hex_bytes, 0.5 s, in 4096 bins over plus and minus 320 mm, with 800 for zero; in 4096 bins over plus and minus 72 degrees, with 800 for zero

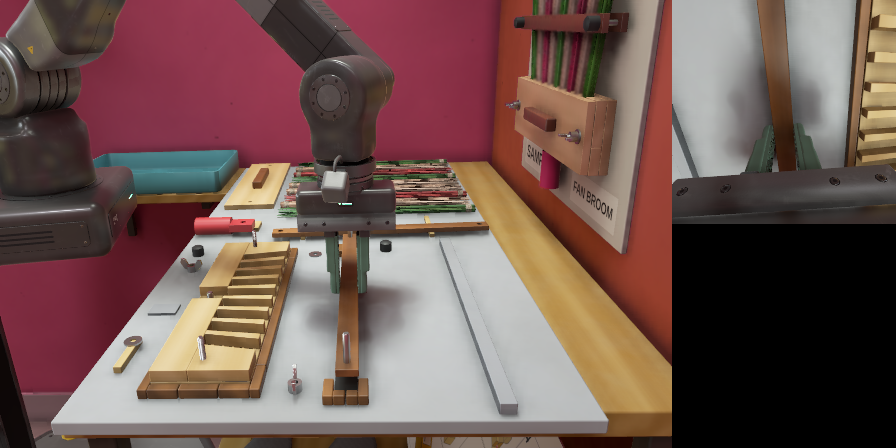R 4 296 612, 0 100 0, -100 0 4, 21. Base. Camera 349, -1 34 94, 100 4 0

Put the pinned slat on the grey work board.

7EE80484A7197D580DFFF800800800
